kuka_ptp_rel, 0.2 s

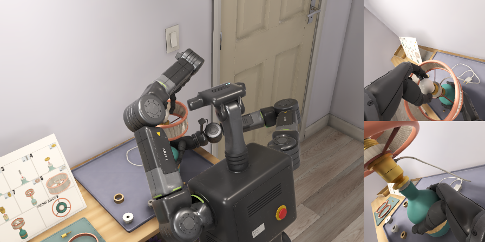R joints 88 57 -94 115 135 -7 16, 486 -38 835, -23 91 -33, 97 25 2, 95, tips 15 -9 123, 21 104 124, 4 98 126, -12 99 122, -28 106 100. L joints 148 -9 -103 66 108 -116 125, 488 -44 1055, 0 0 -100, -47 -89 0, 42, tips 14 -17 125, 23 -73 126, 6 -75 125, -10 -41 66, -22 -39 59. Torso joints 140. Base. Camera -534 694 1910, 63 -51 -58, -65 -76 -3

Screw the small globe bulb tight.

R: PTP_REL {A1 -0.05, A2 0.01, A3 0.06, A4 -0.02, A5 0.01, A6 -0.04, A7 -0.03}
R: GRIP(80.3)
L: PTP_REL {A1 0.07, A2 0.68, A3 0.50, A4 1.20, A5 -0.72, A6 0.85, A7 -1.49}
L: GRIP(38.7)
L: SET_thumb({thumb_x 0.8, thumb_y 2.8, thumb_z 0.0})
L: SET_index({index_x 0.0, index_y 0.8, index_z 0.0})
L: SET_middle({middle_x -0.2, middle_y 3.0, middle_z 0.0})
